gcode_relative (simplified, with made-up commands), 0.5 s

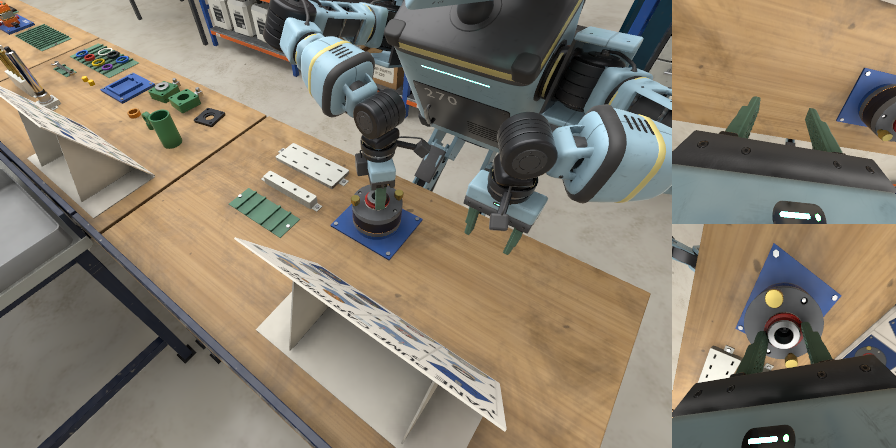R 469 0 920, 0 0 -100, 70 72 0, 48. L 469 249 962, 1 1 -100, -1 -100 -1, 64. Base. Camera 939 324 1522, -45 -44 -77, -64 77 -7

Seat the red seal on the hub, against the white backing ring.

T1 G91 G1 X1.2 Y-30.5 Z73.6 A-0.1 B-0.3 C0.0 S70.7
